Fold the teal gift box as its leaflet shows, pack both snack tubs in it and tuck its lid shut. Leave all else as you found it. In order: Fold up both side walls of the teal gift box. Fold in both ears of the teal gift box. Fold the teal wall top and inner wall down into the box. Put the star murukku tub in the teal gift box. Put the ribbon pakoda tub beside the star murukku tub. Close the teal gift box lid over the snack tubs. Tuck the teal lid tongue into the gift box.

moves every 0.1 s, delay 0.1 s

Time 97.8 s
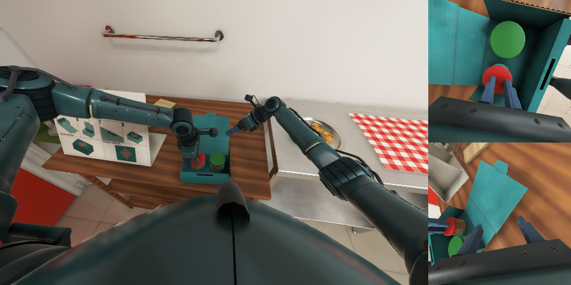C550 R520624370434573516553530579074e577582290 L483626333511599509494510401020e411539311 E505550

R484517507
R486514507501499500497
R492497503503495499500
R499479498506490498500
R502474495507489498494
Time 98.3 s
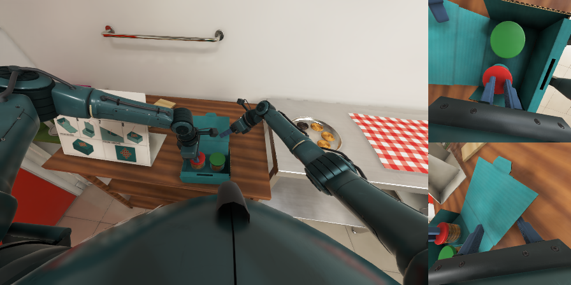C550 R513627372434573514548527583071e572581292 L484626333511599509494510401020e411539311 E505550

R500477494506491499486
R499479494505491499500
R498479494505491499491
R498479492505491499500 L500506499
R496481488505490499491e509494500
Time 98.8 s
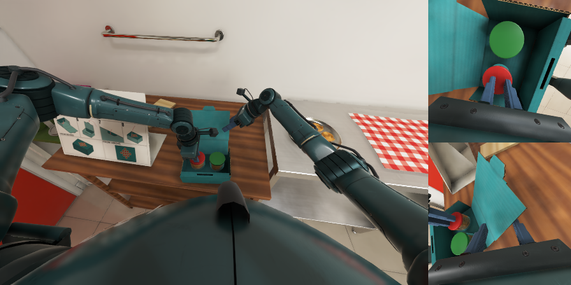C550 R513614368434574511533516593049e577579292 L483626333511599509494510401019e411539311 E505550

R494481488506490499500
R494481487505490499491
R493482484503490500500
R492486481501491500491
R491487479500491500500
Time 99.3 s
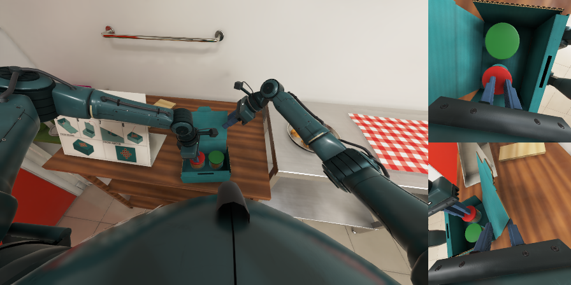C550 R510605360433574504515508599027e581578292 L483627333511599510494510401019e411539311 E505550

R491489480499492500488
R495494489499495500500
R498499498499498501486
R500500502
R500500503
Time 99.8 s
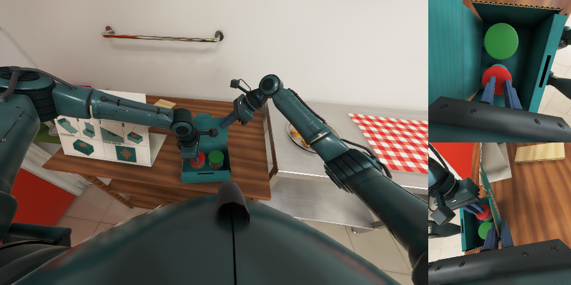C550 R508601354433574497505509599004e581577292 L483627333511599510494510401019e411539311 E505550

R499500504
hold
hold
hold
L502485495499500499500
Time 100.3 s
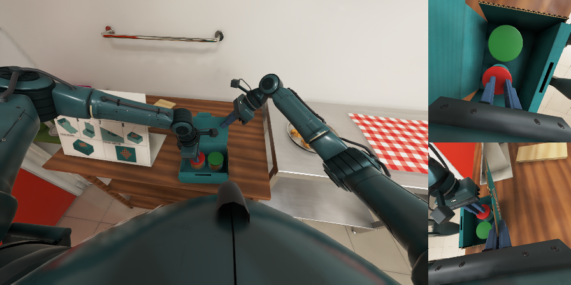C550 R508601354433574495504510599002e580577292 L483627333511599509494510401019e411539311 E505550

L504464491497500499500e495480497
L506452492495500499500e495474497
L507450494493500499500e497476497
L508451498492500499500e500479498
L510452503492500498500e505484500
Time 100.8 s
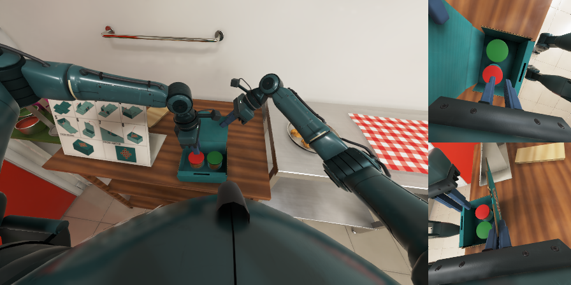C550 R507601354432573497505509599002e580577292 L487602329513599499494500400020e410528309 E505550

L512455509492500498500e510485502
R500500499502501499500 L512458516491500499500
R500501495508501499500 L513464526491500499500
R500502490513500499500 L514474535492500499500
R500502488515500499500 L511491541494500499500
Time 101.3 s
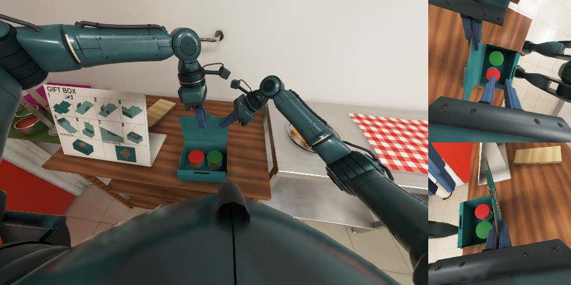C550 R507601352433574505506499600002e584580288 L494581341515597484494484401020e420522313 E505550

R499502488515500498500 L508504542496500499500
R499502493510500498500 L503506527e519505505
hold
L499501501
hold
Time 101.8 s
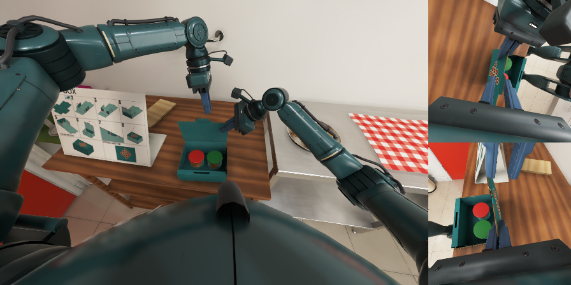C550 R507601349433573515506485599002e588583284 L496582353516597480494481402020e429525316 E505550

L499502501
L497507503
L494513504
L493515505
L493515503
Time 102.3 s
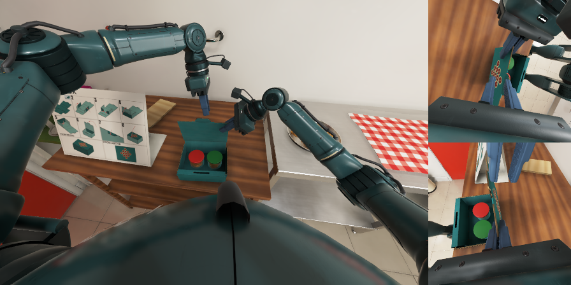C550 R507601349433573515506485599002e588583284 L494587354516597480494481402020e428528316 E505550

L495510495
L497506487
L499506486
L499510486
L500512487e495501499
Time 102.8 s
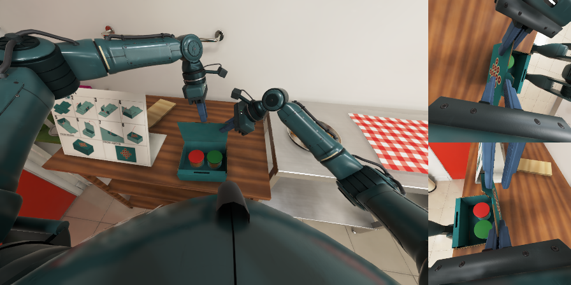C550 R507601348433572515505484599002e588583283 L492591350516597481494482402019e423529315 E505550

L500513488500500500500
L500517491504500500500
L499518498510500500500
L500511504515500499500
L500507505516500499490
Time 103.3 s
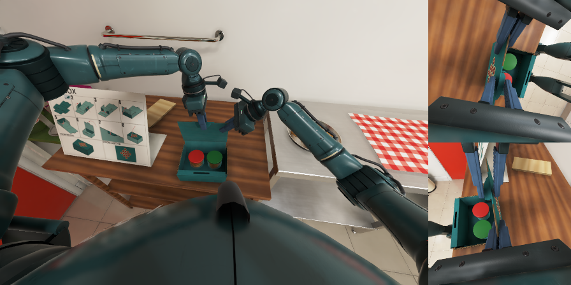C550 R507601349433573515506485599002e588583284 L492597347517598496494497400020e418529313 E505550

L501503504513500499500
L500501503509500499483
L500501502507500499500e497494498
L500501501506500500500
hold
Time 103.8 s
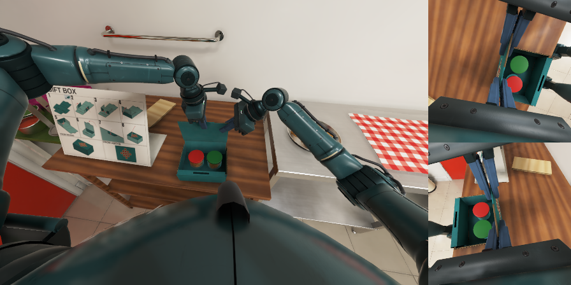C550 R507601349433573516506484599002e588583283 L492597349518597514494515401004e415526312 E505550

hold
hold
hold
R500500500500500499516 L500500500501500500500
hold
hold
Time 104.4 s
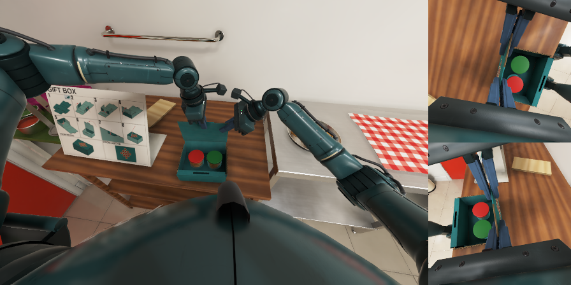C550 R507601349433573516506484599010e588583283 L492597349518597514494515401004e415526311 E505550

hold
R501499500
R503497499
R509490498
R518481496
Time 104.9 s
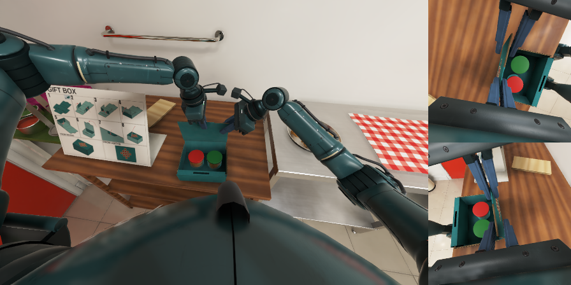C550 R508600348434573516506484599018e590582283 L492597349518597514494515401004e415526311 E505550

R524474495500500500503
R526472497
R520479510499500500493
R509491529
R497503536496500500497 L500500503499500500500
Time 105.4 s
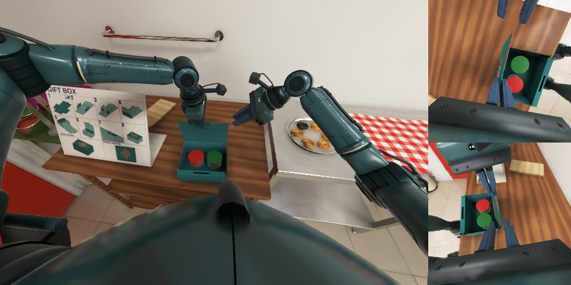C550 R520588351434573516506485599014e594576286 L492597349518597514494516401004e414526312 E505550

R486512530490500501500 L500500507496500500500
R479516524486500501500 L501500509494500501500
R477518522484500501500 L501501509494500501500
R477519518485501500500 L500501511493500500500
R476522507491501500500 L500503518488499501500
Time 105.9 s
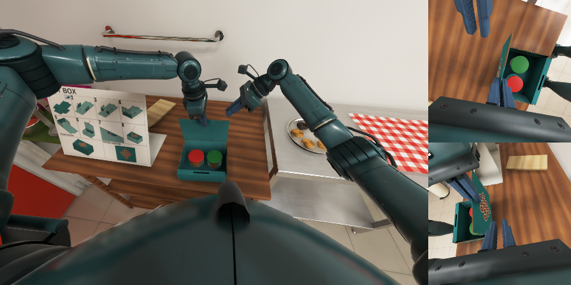C550 R511595366432574498506508600012e573568299 L493597353518598504494505400004e419529313 E505550

R477524497 L502504523484500501510
R486517496 L502503517489500501500
L502501507497500500523
R499500500
L499498501501499500512
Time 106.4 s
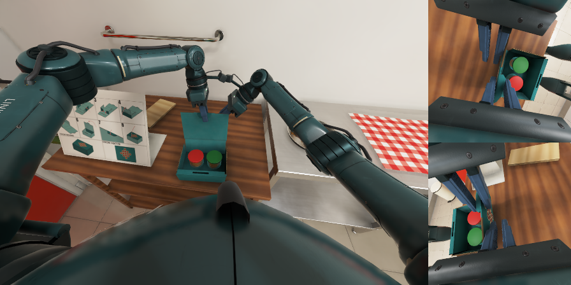C550 R503603365432573495506513599012e568570299 L493598360517598486493487401026e430533316 E505550

R500500500 L499491501
L500482499501500500497
L500474498
L500471498500500500490e499483498
L499475487
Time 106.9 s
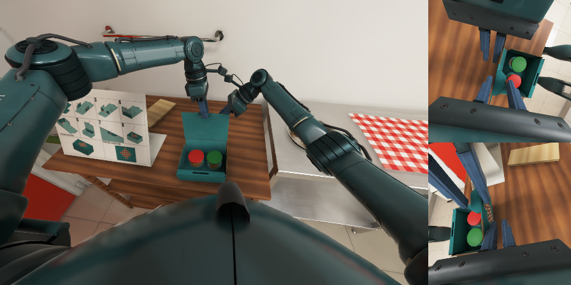C550 R503603365432574495506512599012e569570299 L493590360517598487494488401027e428528316 E505550

L499483474500500500494
L498496464505500499500
L498508459511501497493e462493486
L498517455514501495500e462495484
L498523454515501494496
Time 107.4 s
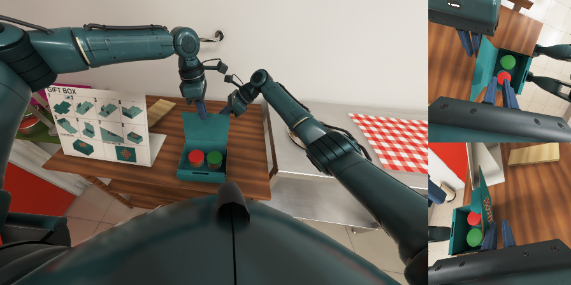C550 R503603365432573495506512599012e569570299 L492586343520598498493500400010e412523310 E505550

L499527454515501495500
L500529455515501495495
L500531456515501494500
L500533458515501494500
L500537464516501494500
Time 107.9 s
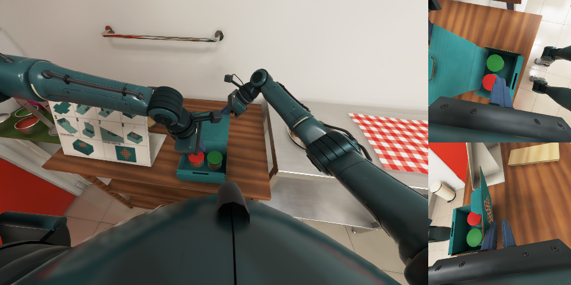C550 R503603365432573495506512599012e569570299 L491602318530592526493529405000e403530306 E505550

L501541472516501494500
L502531482511500495500
L501512493505500498500
hold
hold
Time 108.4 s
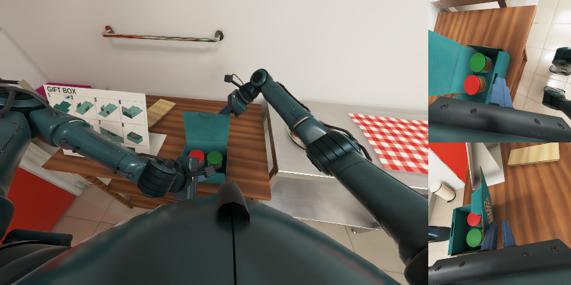C550 R503603365432574495506512599012e569570299 L491617306537583542495547412000e404546306 E505550

hold
hold
hold
R500500499 L500500501
hold
hold
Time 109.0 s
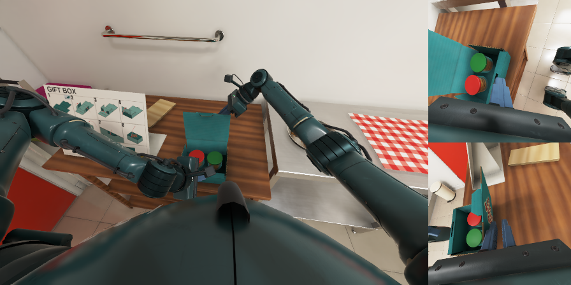C550 R503603365432574495506512599012e569570299 L491617306537583542494547412000e404546306 E505550

L500502500
L498514499500503500500
R500500500500500499504 L497525499500505499500
R500500496501501495500 L497523501
R500500493502501492507 L499514502500501500500
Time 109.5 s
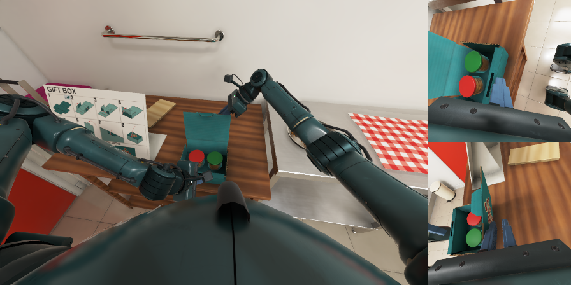C550 R503603364435576496507512599016e570570298 L491625306539583540491547412000e402551304 E505550

R501500492503502490500 L501509503e502501502
R500501491502502489512 L501509504
R497505486497500488500 L500505504
R494508481492498487516 L500502503
R493509479489498487500 L500500503
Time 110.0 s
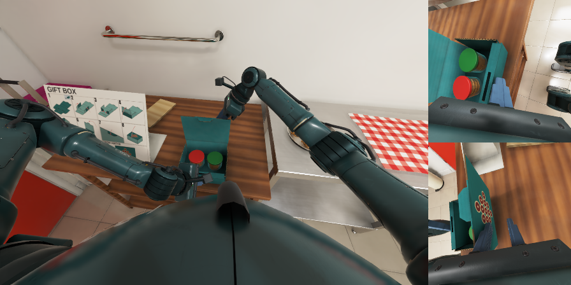C550 R502605358453588494510512599041e569569299 L491628308539583540490547412000e403552305 E505550

R494510480489498488519 L501500503
R495511486491498491500
R495513492492498495521
R496513495492499497500
R496513495492499497521
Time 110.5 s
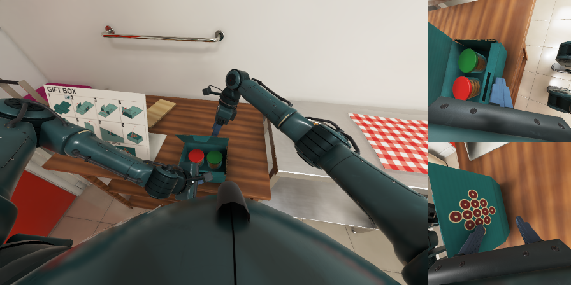C550 R500611351467591476510529595075e559566301 L491628309539583540490547412000e403551305 E505550

R495514496492499497500
R495515494492499498516
R495520486492499499500
R494525478493500500500
R494518475
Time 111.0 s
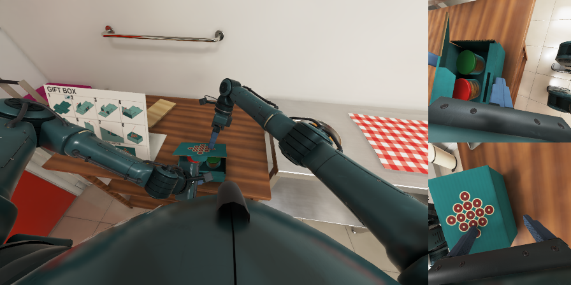C550 R497621345470588462510543590099e551568300 L491628309539583540490547412000e403551305 E505550

R497507477e523519492
R499502483502500501500 L500500503
R499501490 L500500504
R499501494501500500500 L501500505
R499501494 L501500505
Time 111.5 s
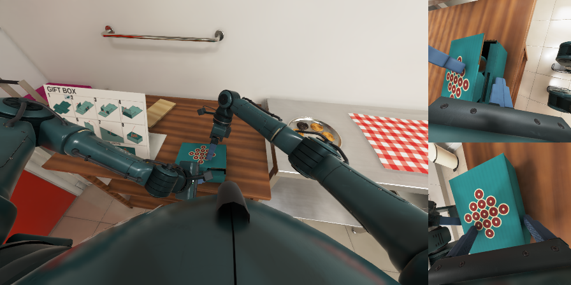C550 R496622337470588464510541591100e560574298 L491628310539583540490547412000e403551305 E505550

R499501495 L500500504
hold
hold
R498502496502500500500
R498503496505500500500
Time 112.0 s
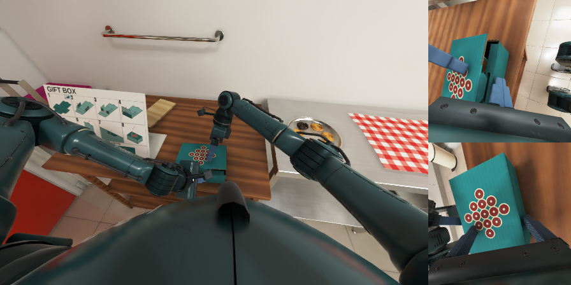C550 R497623336470590467511538592101e561575297 L491628310539583539490546412000e403551305 E505550

R498504496506499500500
R498503496505499500500
R498502496503499501500
hold
hold
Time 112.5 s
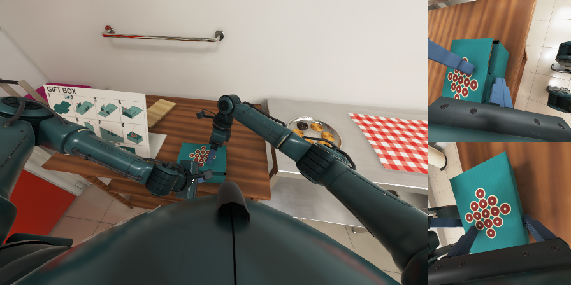C550 R497624336471592475511529595101e565577295 L491628310539583539490546412000e403551305 E505550

R498502497502500500500
R498504496505500500500
R498505496506499500500
R498505496505499500500
R498505496503500500500
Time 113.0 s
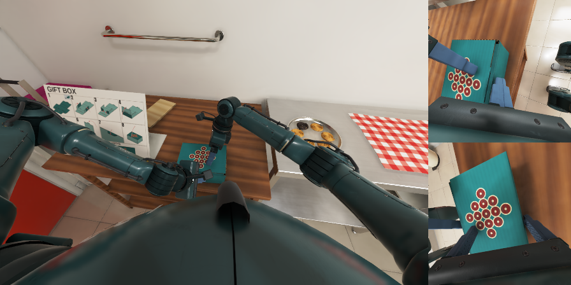C550 R496624336471594484511520597100e568579294 L491628310539583539490546412000e403551305 E505550

hold
hold
R498506498501499500505 L500500501
R498506499501499500510 L500500498
R499506500 L500500495
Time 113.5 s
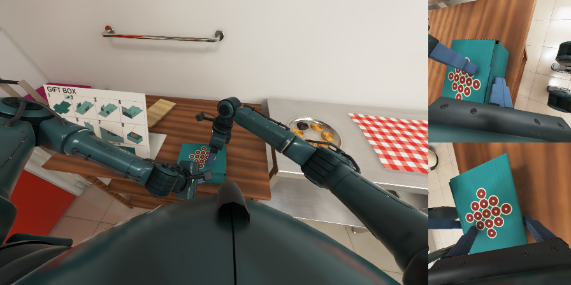C550 R496624336471594484511520597109e568579294 L491628309539583540491547412000e402551305 E505550

R501503502 L499497493500501500520
R507489505 L494485491
R515474507502501499492 L488473493499500500540e486478494
R523467501504500499500 L480470498494499503532
R530469493505499497488 L472471502488498506540
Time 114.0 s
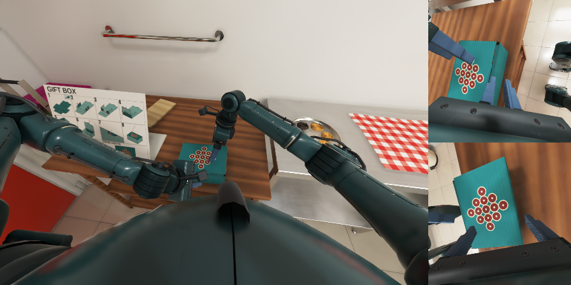C550 R502615337472595486511517598102e573576295 L485618306537585537490543410027e397542302 E505550

R534472487505499496500 L467473504486498507536
R537472485505499496491 L464473506485498507540
R537472484505499497500 L464474507485498507540e477473471
R535474485505499497500 L466475507486498506500
R521485490503499498500 L479484504491499504500
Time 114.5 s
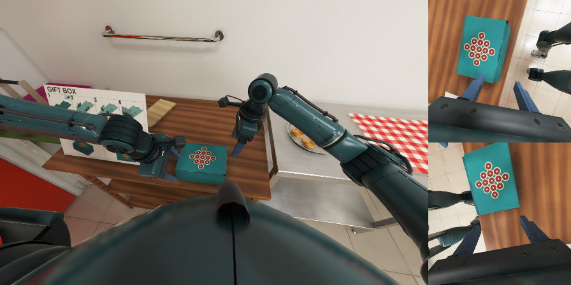C550 R522600329479598496510506599085e592571290 L466603310525596515490518402072e383525288 E505550

R507495497
hold
hold
hold
hold
hold
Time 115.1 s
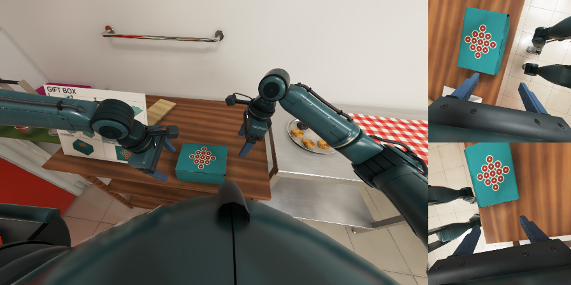C550 R524599328479598496510506599085e593571289 L465602311524596512490515402085e382524287 E505550

L500500499
hold
hold
hold
hold
hold
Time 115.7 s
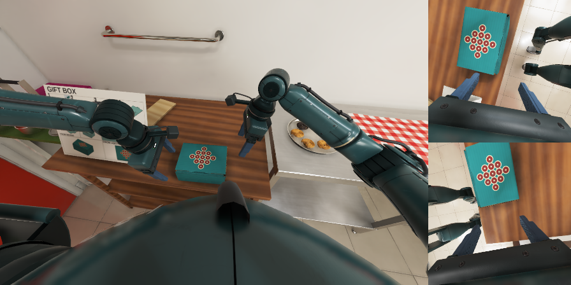C550 R524599328479598496510506599085e593571289 L465602311524596512490515402085e382524287 E505550

hold
hold
hold
hold
hold
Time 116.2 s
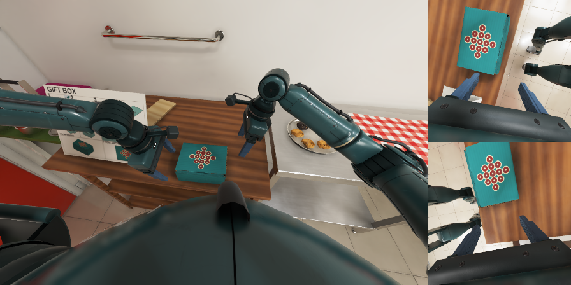C550 R524599328479598496510506599085e593571289 L465602311524596512490515402085e382524287 E505550

done
